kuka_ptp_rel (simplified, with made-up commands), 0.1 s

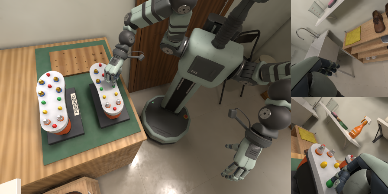R joints 156 -5 -68 137 -67 8 -30, 412 -366 194, 32 7 -95, 94 -12 31, 0, tips 18 37 68, 14 41 105, 5 37 63, -9 34 56. L joints 150 21 49 97 55 -18 -17, 543 138 250, 0 0 -100, -100 0 0, 81, tips 13 10 103, 18 -89 104, 3 -89 105, -11 -90 102. Torso joints 681. Base. Camera 750 -158 737, -53 -8 -84, -38 91 15

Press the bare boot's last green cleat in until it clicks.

R: PTP_REL {A1 -0.38, A2 0.37, A3 0.33, A4 0.14, A5 0.04, A6 0.58, A7 -0.42}
L: PTP_REL {A1 -0.10, A2 -0.10, A3 -0.03, A4 -0.21, A5 -0.03, A6 -0.06, A7 -0.07}
